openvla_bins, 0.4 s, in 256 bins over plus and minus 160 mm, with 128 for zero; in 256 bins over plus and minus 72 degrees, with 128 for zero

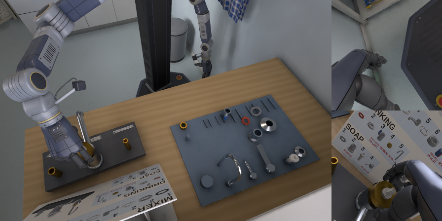R -251 121 576, 0 50 87, 52 74 -43, 59, tips 15 10 124, 24 84 126, 6 83 126, -10 40 66, -22 39 59. L 251 -290 1404, -28 9 96, -51 -86 -6, 96, tips 15 12 123, 21 -106 124, 4 -106 125, -13 -107 122, -28 -104 102. Base. Camera 1505, 0 -50 -86

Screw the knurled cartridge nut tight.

128 128 128 128 92 67 157 128 128 128 128 128 128 128 128 128 128 128 128 128 128 128 128 128 128 128 128 128 255 128 128 128 128 128 128 128 128 128 128 128 128 128 128 128 128 128 128
